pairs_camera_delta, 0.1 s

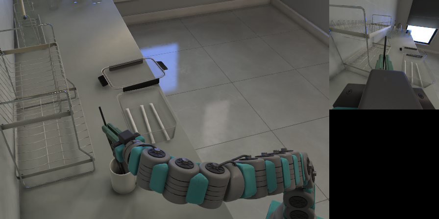R -161 54 1026, -57 -38 73, 81 -37 45, 6. Camera 1699, 0 -77 -64

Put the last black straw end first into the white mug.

position x=+2 y=+22 z=+15 rotation rx=+0.5 ry=+0.0 rz=+0.0 grip=+2
